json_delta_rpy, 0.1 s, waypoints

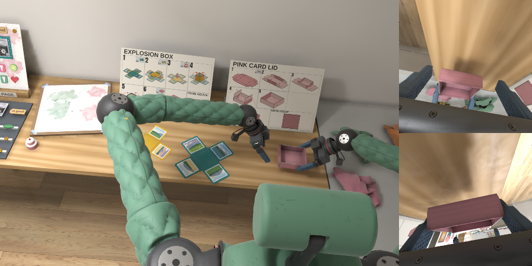R 734 -230 75, 4 71 -71, -100 9 3, 100. L 747 -85 111, -3 -55 -84, 100 -5 0, 110. Base. Camera -249 225 1314, 66 -2 -75, 4 -100 6

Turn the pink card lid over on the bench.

{"right": {"position": {"x": -3.8, "y": -5.1, "z": 29.2}, "rotation": {"roll": 0.2, "pitch": 5.2, "yaw": -4.9}, "grip": 0.88}, "left": {"position": {"x": -2.5, "y": -7.5, "z": 3.3}, "rotation": {"roll": 0.6, "pitch": -0.1, "yaw": 0.0}}, "base": {"forward": 0.0, "left": 0.1, "turn_left": 0.0}}
